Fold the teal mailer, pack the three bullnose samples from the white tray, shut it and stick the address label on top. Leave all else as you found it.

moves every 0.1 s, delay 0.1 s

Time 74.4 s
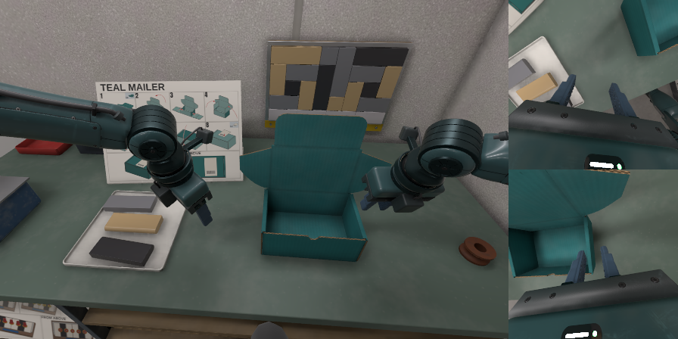C539 R564595335494592538600504508028e626538266 L467597332510598518565508425062e397516294

R524485504509465506500 L447506488494535507500e466518471
R524487505509465506500 L447510490494534507500e471522474
R523486506509466506500 L448514494495534508500
R523487507508466506500 L451520498496529507500
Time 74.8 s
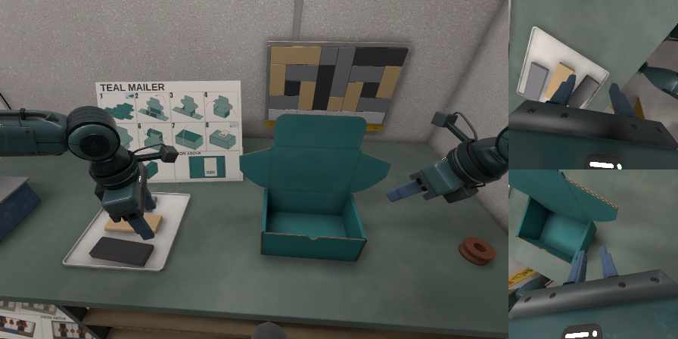C539 R574588336465586538582509556025e632539251 L445599327507600506518505402062e383523282

R523487509508464506500 L451526501497523505500e485520482
R518488514509463507500 L462523501498514503500e489517486
R511490521509462507500e484502541 L481512501499506502500e495509494
R504494526508468506500
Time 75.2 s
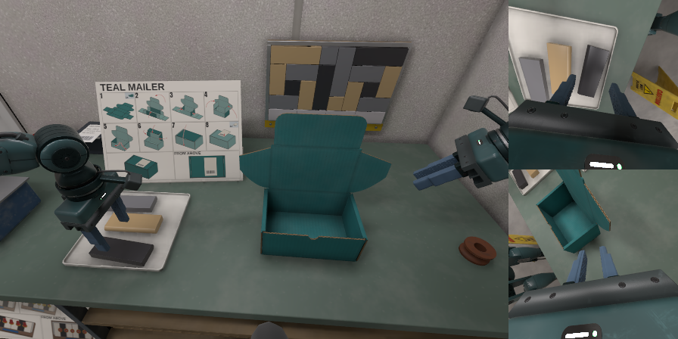C539 R583581341440577523543507590025e631540254 L425608327501600500484500401062e376530274

R496498528505479504500
R494500522503489501500
R496500511502496500500
R500500503
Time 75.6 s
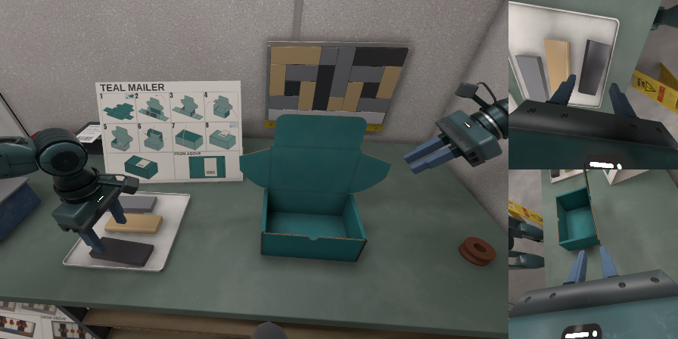C539 R583580351429571506509501600025e622542272 L424609327500600500483500401062e376531274

hold
hold
hold
hold
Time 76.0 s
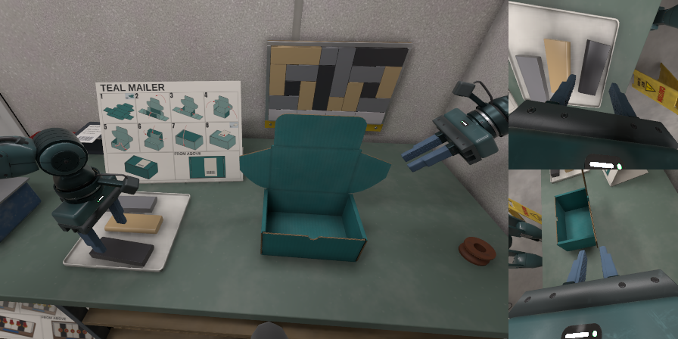C539 R583580352429571506509500600025e621542273 L424609327500600500483500401062e376531274

R501499500
hold
hold
hold
L500516502
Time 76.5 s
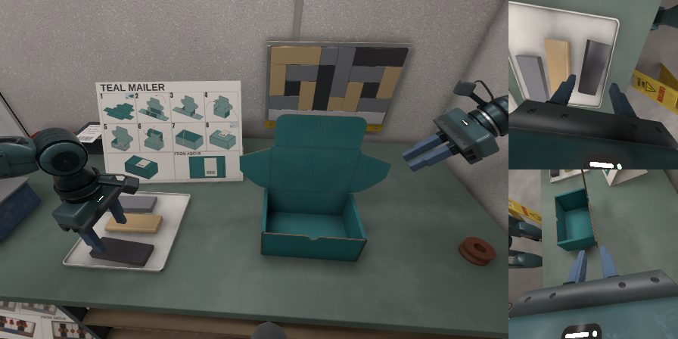C539 R583580352430571506509500600025e621542273 L424609327500600500483500401062e376531274

L500531504
L500532503
L500524501e502513505
L500518500
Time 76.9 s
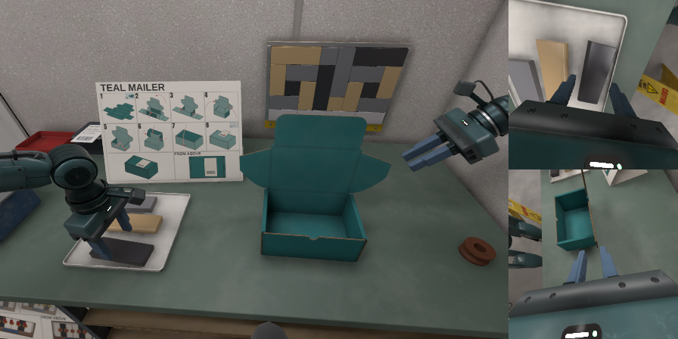C539 R583580352430571506509500600025e621542273 L424619328500600500483500401062e378534277

L500514500500500500460
L500507500500500500460
L500502500500500500460
L500500500500500500460
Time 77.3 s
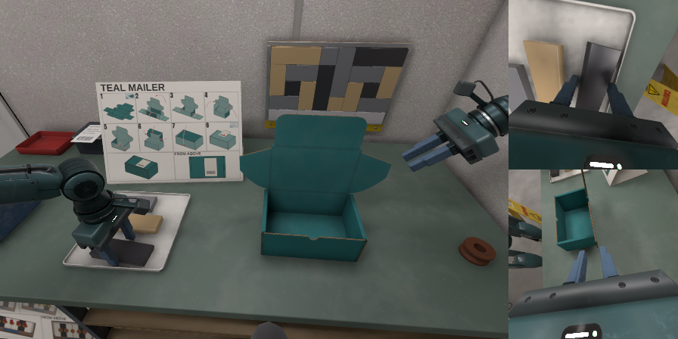C539 R583580352430571506509500600025e621542273 L424625328500600500483500401051e378537278

L500500500500500500490
L500500500500500500490
L501496500500500500490
L505473500
L511447500
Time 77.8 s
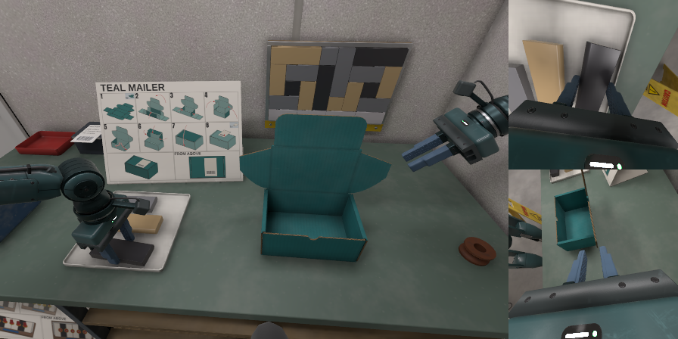C539 R583580352430571506509500600025e621542273 L424624328500600499483499401049e378537278

L521437501
L532444502500499500500e510478511
L547459506e522478526
L558475509500498500500e533482537
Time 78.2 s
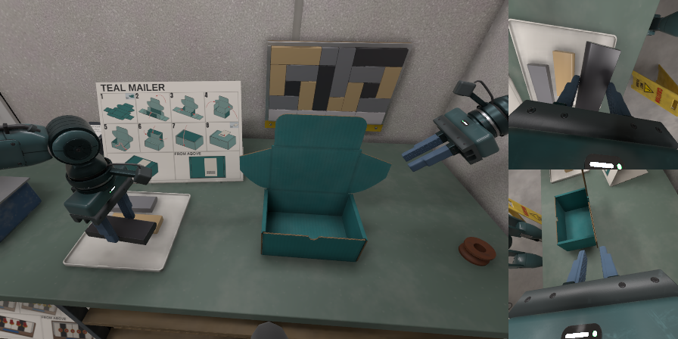C539 R583580352430571506509500600025e621542273 L433602328500600500484500401049e379530279

L563489510e541486541
L566496511500498499500e547491541
L566500510e549496537
L566499511500498499500e553497533
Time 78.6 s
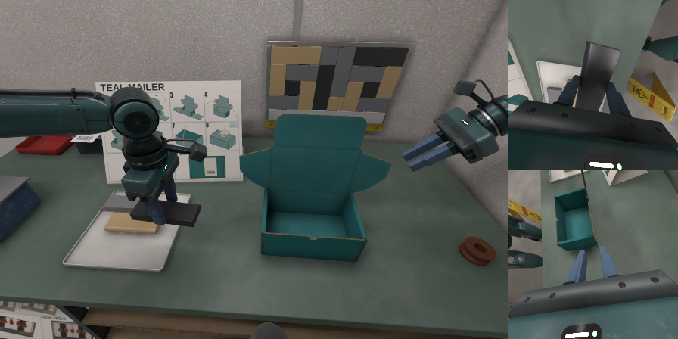C539 R583580352430571506509500600025e621542273 L459595332499600500486500401049e396523295

L566499511e556498529
L566499510501499500500e558501524
L566499510501498500500e560503519
L565500509e561506514
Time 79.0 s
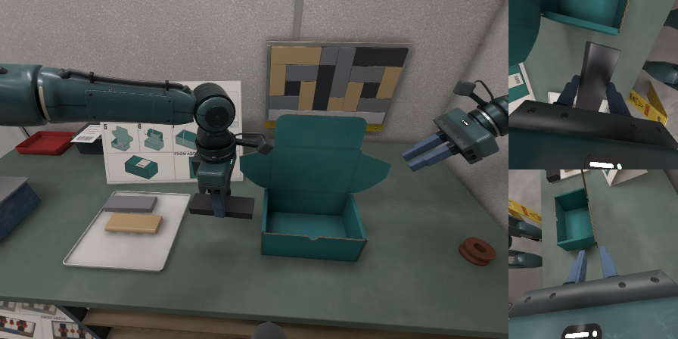C539 R583580352430571506509500600025e621542273 L487595337500600500488499401049e420523308

L566500508500498499500e563507509
L567503507e565509503
L566506504e565512497
L560508500
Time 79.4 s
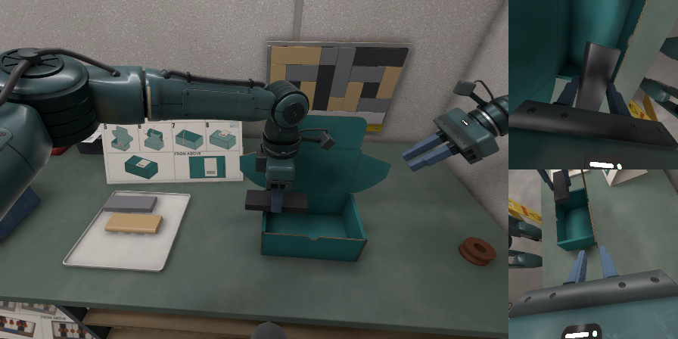C539 R583580352430571506509500600025e621542273 L516596340500600499491499400049e448526312

L537505499
L513502500
hold
hold
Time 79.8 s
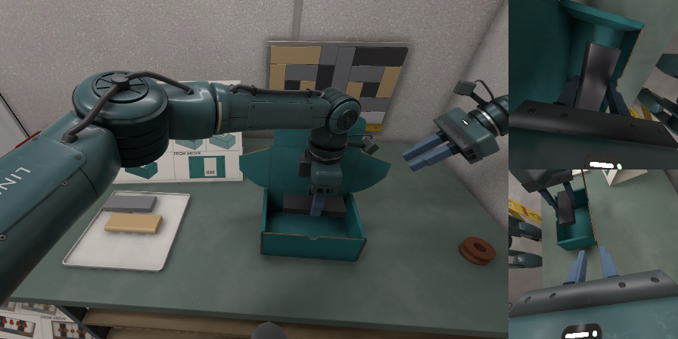C539 R583580352429571506509500600025e621542273 L533598339500600499491499400049e465531310

hold
hold
L499513500
L499526501
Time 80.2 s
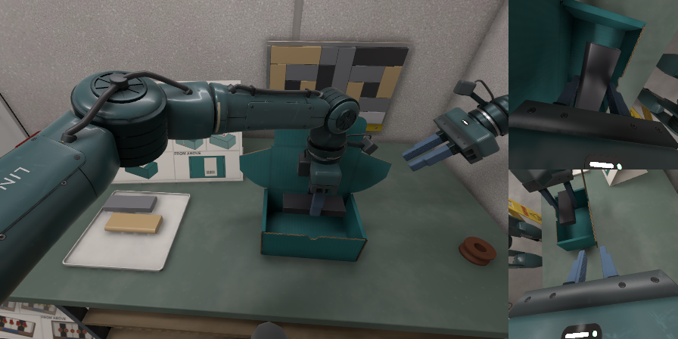C539 R583580352429571506509500600025e621541273 L532598340500600500491500400049e465531310

L500532500
L500531501
L500532500e505515499
L500530500
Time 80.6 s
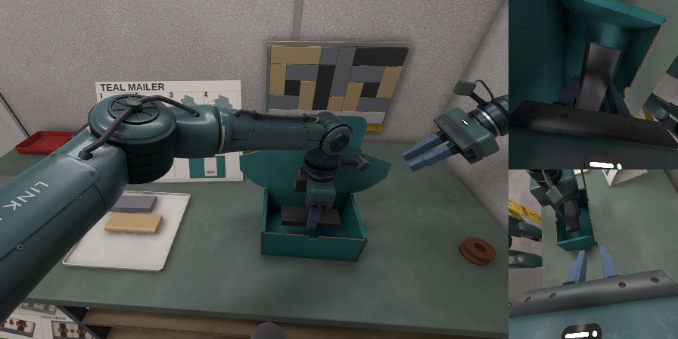C539 R583580352430571506509500600025e621541273 L532611340500600499491499400049e466538310

L500525500
L500520500
L500513500
L500507500
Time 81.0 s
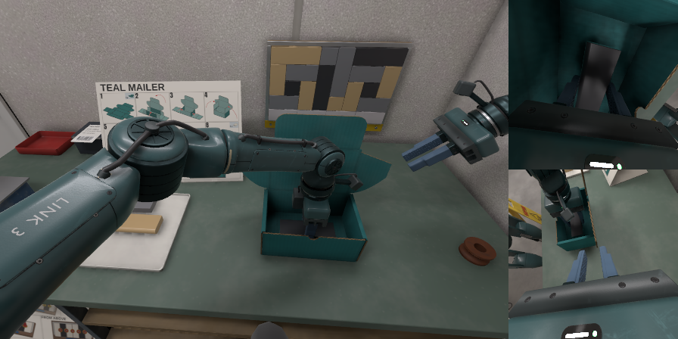C539 R583580352430571506509500600025e621542273 L532623340500600499491499400049e468545309

L500503500
L500501500500499500513
hold
L500500500500500500500
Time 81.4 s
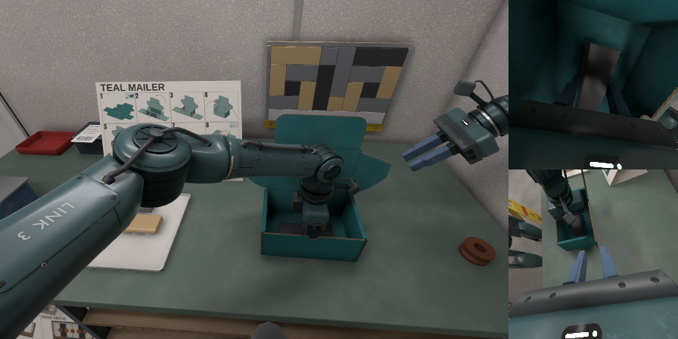C539 R583580352430571506509500600025e621542273 L532625340500600500492500400053e468546309

hold
L500496500
L500478499
L500457499e492473504
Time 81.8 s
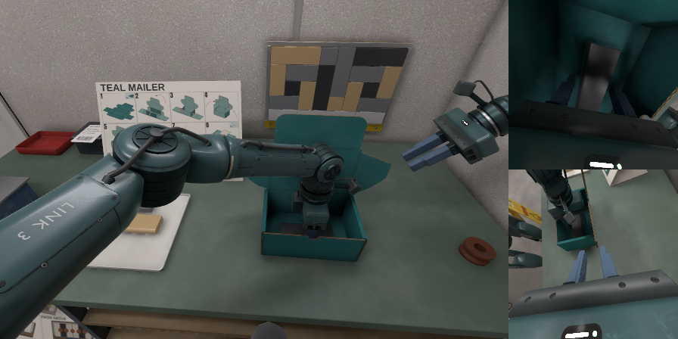C539 R583580352430571506509500600025e621542273 L532624340500600500492500400062e468546309

L500447500e493467502
L496449500e489469501
L475460500e470473505
L451471502e449475507
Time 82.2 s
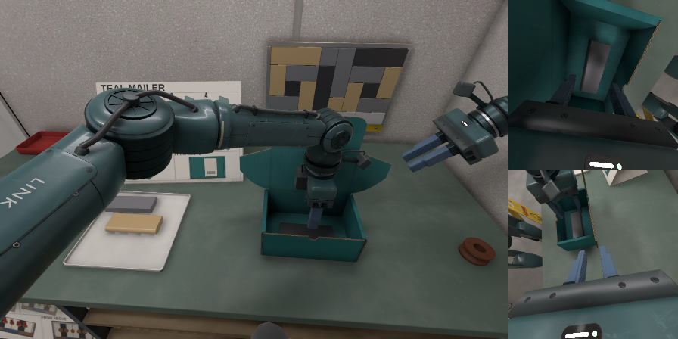C539 R583580352429571506509500600025e621542273 L532605340500600500492500400062e465534310

L438485503e439483505
L435495504e439492501
L434500505e439495496
L434502505e444496492
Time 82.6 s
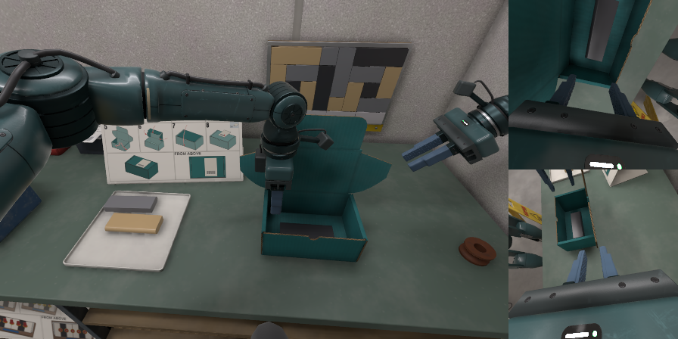C539 R583580352429571506509500600025e621542273 L508596341500600500492500400062e441526312

L433501505500499501500e444496487
L433502504e447499484
L433503504e448502480
L433503504e451503477
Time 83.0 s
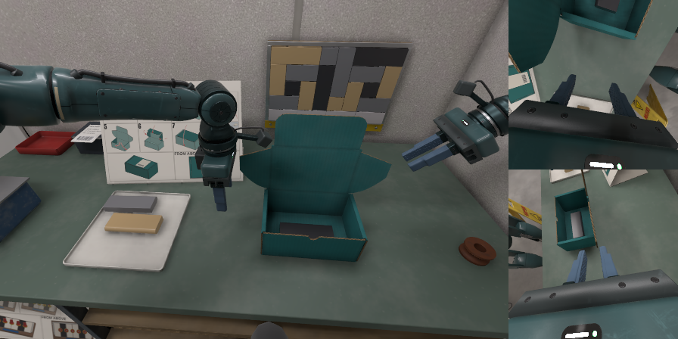C539 R583580352429571506509500600025e621542273 L480597343500600500492501400062e417524307

L434504504e455504475
L436505504e460506474
L435509504499499500500e463508473
L437514503e469510475
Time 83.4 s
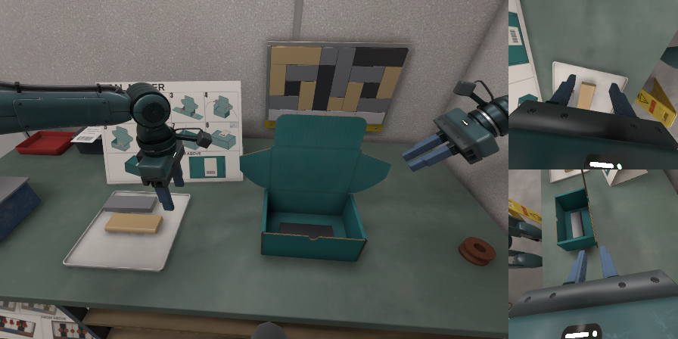C539 R583580352429571506509500600025e621542273 L452598345500600500493500400062e397526297

L439524504e475512478
L446529504
L467520503
hold
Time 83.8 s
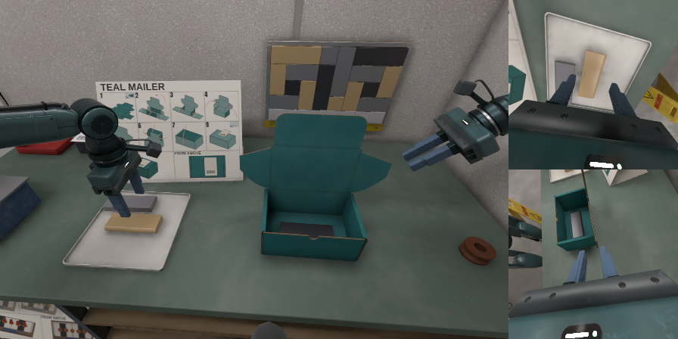C539 R583579352430571506509500600025e621541273 L427607346501600499493499400062e386531287

L500500501501500501500
hold
hold
hold
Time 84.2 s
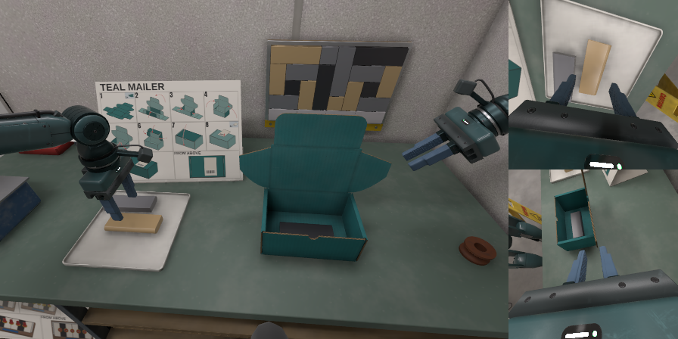C539 R583579352430571506509500600025e621541273 L424609347500600500493500400062e385532286

hold
L501499500
hold
L500499500
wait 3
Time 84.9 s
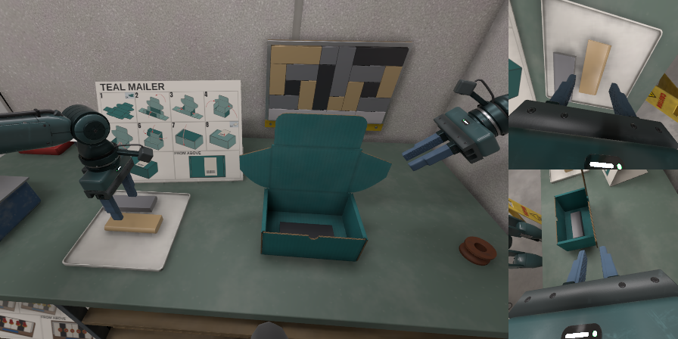C539 R583579352430571506509500600025e621541273 L424608347500600500493500400062e385532286

L500516500500500500495
L500531500
L500533499
L500524500
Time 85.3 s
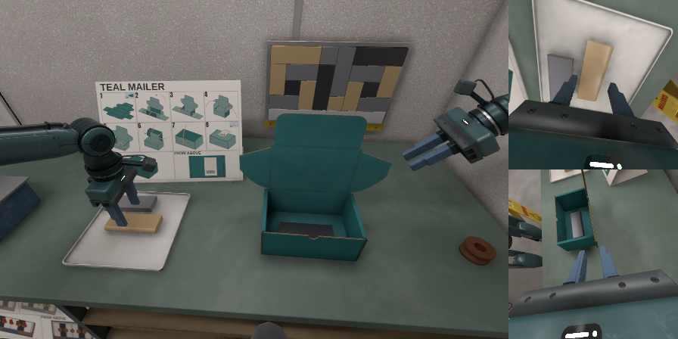C539 R583579352430571506509500600025e621541273 L424617347500600500493500400057e385534288

L500518500
L500514500500500500460
L500508500500500500460
L500503500500500500460
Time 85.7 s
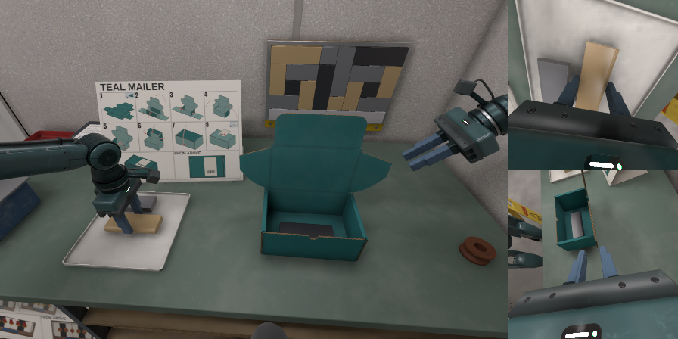C539 R583579352430571506509500600025e621541273 L424623347500600500493500400049e387538289

L500502500500500500490
L501498499500500500490e501496501
L505475499500500500490e498486497
L511449499e497479495
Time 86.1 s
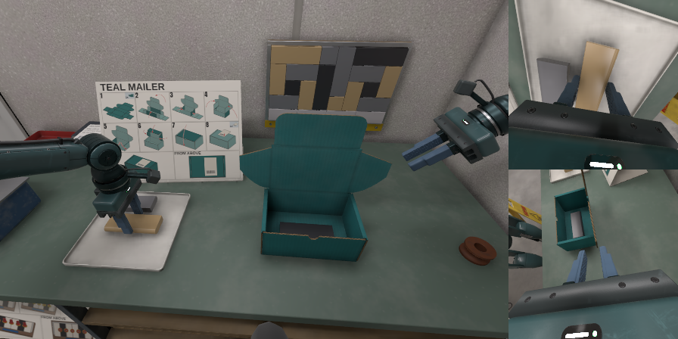C539 R583580352430571506509500600025e621542273 L424623346500600500493500400046e387538289

R500500499 L521438498500500500462e500476497
L522454498
L512480499
hold
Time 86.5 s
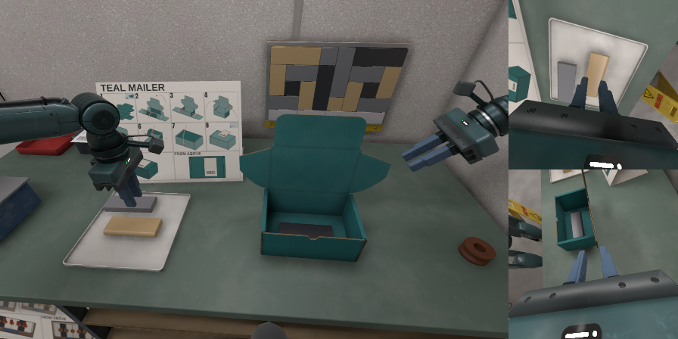C539 R583580352429571506509500600025e621542273 L432602346500600501493501400016e387529288

hold
L500500500
L498503499500500500540
L491513498500500500540
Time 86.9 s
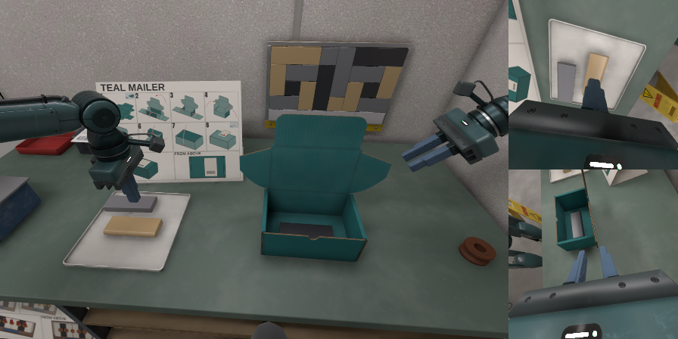C539 R583580352430571506509500600025e621542273 L432602346500600500493500400000e387529288

L484522496500500500540
L482524495500500500540
L485525495500500500540
L492525498500500500536
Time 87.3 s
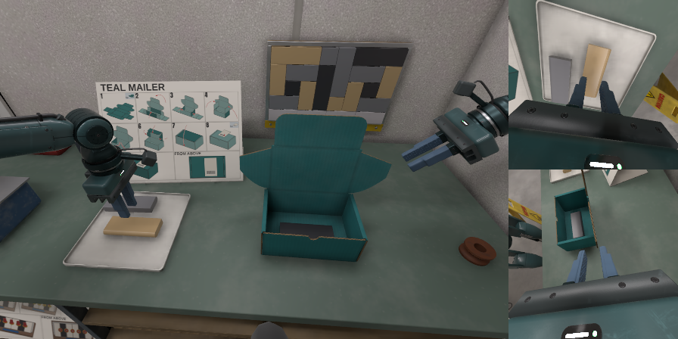C539 R583580352430571506509500600025e621542273 L425610344500600500493500400030e384532286

L498524500
L500522500
L500520500e504505505
L500519500e504505505
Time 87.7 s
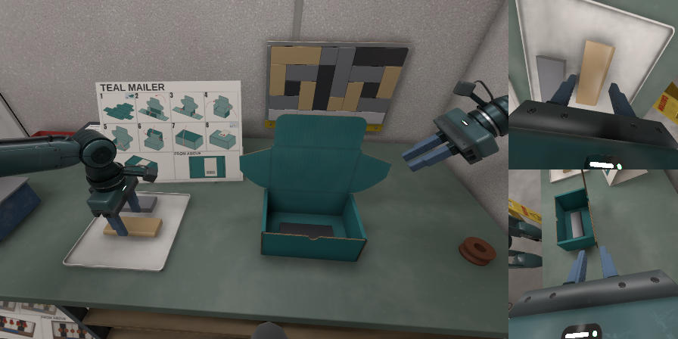C539 R583580352430571506509500600025e621542273 L424620344500600500493500400062e384537287

L500516500500500500460e502504502
L500508500500500500460
L500502501500500500460
L500500500500500500490
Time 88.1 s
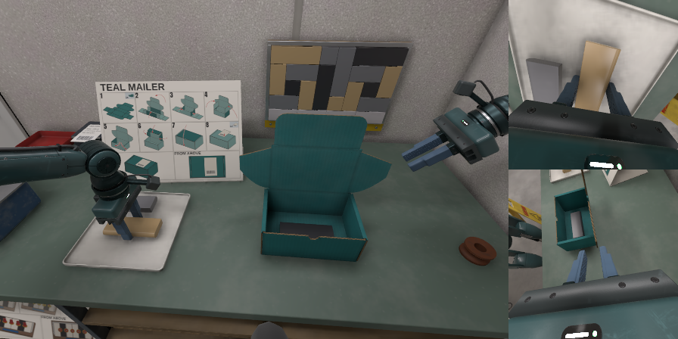C539 R583580352430571506509500600025e621542273 L424626344500600500493500400050e386538288

L502490500500500500490
L506464499500500500490
L513442500
L522437499e502475499
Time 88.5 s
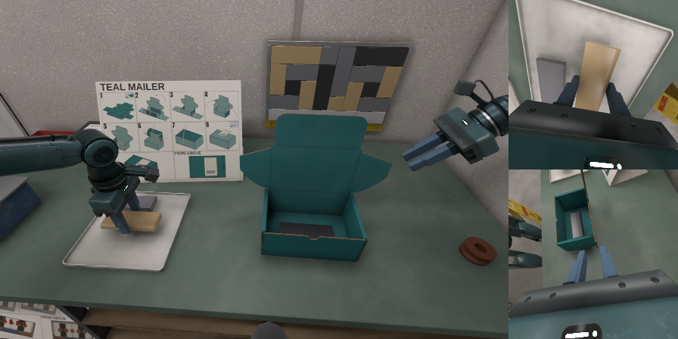C540 R583580352430571506509500600025e621542273 L426616344500600500493500400050e385536287

L534446498e510475507
L549462499e521480518
L561478499e530486526
L566490499e537492530
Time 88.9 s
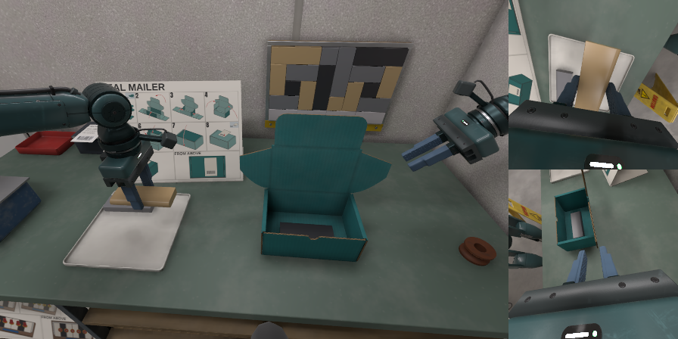C539 R583580352430571506509500600025e621541273 L443596343500600500493500400049e389527290

L567497498e540495529
L567500498500501499500e545497528
L568499499e549498526
L567499499e551499522
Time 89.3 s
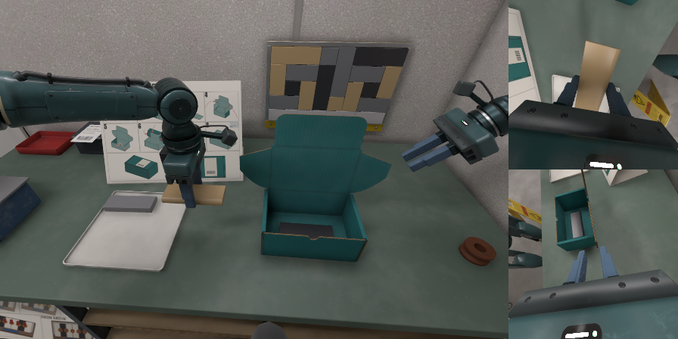C539 R583580352430571506509500600025e621542273 L471595343500600499492499400049e407524303

L567499498e554501519
L566499497e555501514
L567499497e558503510
L566501497501501500500e560507506
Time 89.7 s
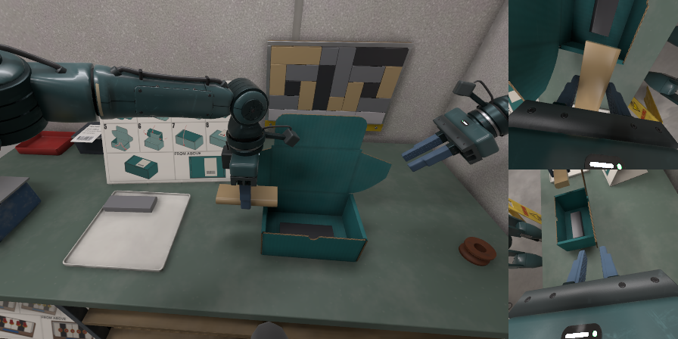C539 R583580352430571506509500600025e621542273 L500595341500600499492499400049e430524311

L567504497e562510501
L565507496e564513496
L555508496e555512492
L530504498
